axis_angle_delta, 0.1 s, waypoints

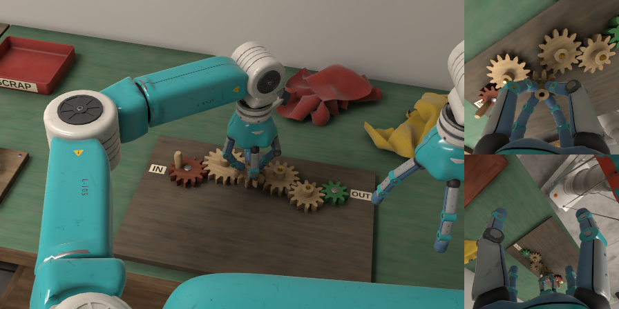R 331 -120 244, 0 0 -100, 0 100 0, 126, tips 0 -73 123, 72 0 123, 0 72 123, -72 0 123. L 534 126 78, 0 -1 -100, 16 -99 1, 18, tips 0 16 121, 15 0 121, 0 -15 121, -15 0 121. Camera -208 138 843, 71 2 -71, 7 -100 4

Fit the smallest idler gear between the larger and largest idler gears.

right position: 0.0 0.0 0.0; rotation: 0.00 0.06 -1.00 0.5
left position: -0.1 0.0 -0.9; rotation: 0.48 -0.02 -0.87 0.6; gripper: 0.4; thumb: 0.0 -0.5 -0.3; index: -0.9 0.0 -0.4; middle: 0.0 0.8 -0.4; ring: 1.0 0.0 -0.5
